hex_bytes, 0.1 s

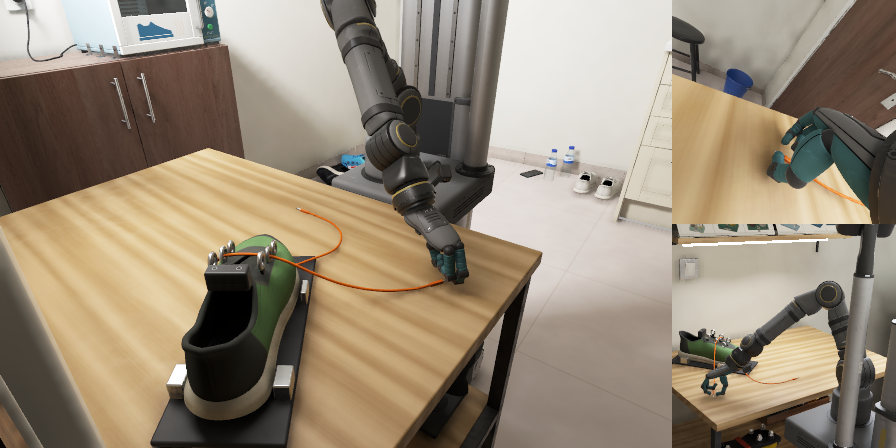R 153 387 518, 18 98 -7, 29 -12 -95, 6, tips 15 25 91, 15 52 92, 6 36 62. Base. Camera 1193, -2 48 87, 100 4 0

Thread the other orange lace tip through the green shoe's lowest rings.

7C976E7BD7FD7D8706EFF800800800800800800800800800800800800
